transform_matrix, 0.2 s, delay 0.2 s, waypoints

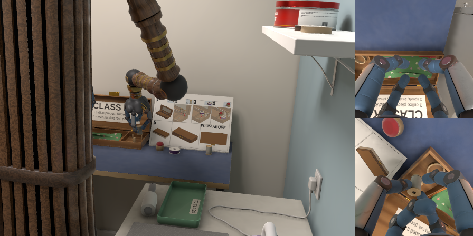R 674 -70 106, 31 0 -95, -2 100 -1, 23, tips 0 -19 178, 37 0 178, -1 23 181, 26 0 113. L 547 191 179, 14 1 -99, -77 63 -10, 34, tips 0 27 179, 27 0 179, 0 -27 179, -27 0 179. Base. Camera -1178 -740 673, 94 24 -25, 26 -97 4
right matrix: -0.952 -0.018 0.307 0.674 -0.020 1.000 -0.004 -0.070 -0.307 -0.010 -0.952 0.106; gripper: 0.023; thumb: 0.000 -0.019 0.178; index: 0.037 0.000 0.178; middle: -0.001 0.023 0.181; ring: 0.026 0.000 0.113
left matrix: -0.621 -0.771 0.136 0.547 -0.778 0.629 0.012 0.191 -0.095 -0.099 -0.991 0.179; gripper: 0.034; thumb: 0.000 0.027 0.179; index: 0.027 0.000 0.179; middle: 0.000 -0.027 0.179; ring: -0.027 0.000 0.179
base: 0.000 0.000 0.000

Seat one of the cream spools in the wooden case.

right matrix: -0.953 -0.016 0.303 0.729 -0.015 1.000 0.004 -0.015 -0.303 0.000 -0.953 0.101; gripper: 0.009; thumb: 0.000 -0.011 0.174; middle: 0.000 0.010 0.174
left matrix: -0.628 -0.766 0.136 0.547 -0.772 0.635 0.015 0.191 -0.098 -0.096 -0.991 0.179; ring: -0.028 0.000 0.179
base: 0.001 0.000 0.000
